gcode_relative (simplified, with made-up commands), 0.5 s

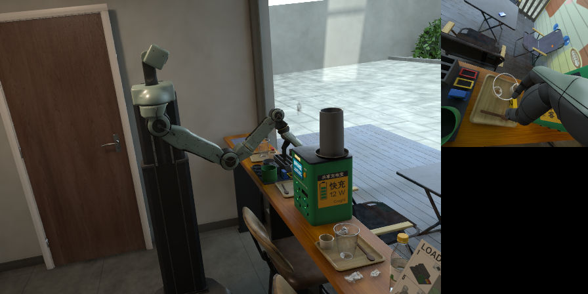R 47 666 175, -7 -26 -96, 36 89 -27, 16, tips 19 32 149, 21 81 150, 8 52 89, -14 48 80. Base. Camera 1809 26 881, -94 14 -31, 18 98 -11

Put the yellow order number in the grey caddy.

G91 G1 X30.0 Y-3.2 Z-16.6 A8.3 B1.6 C-23.0 S15.7
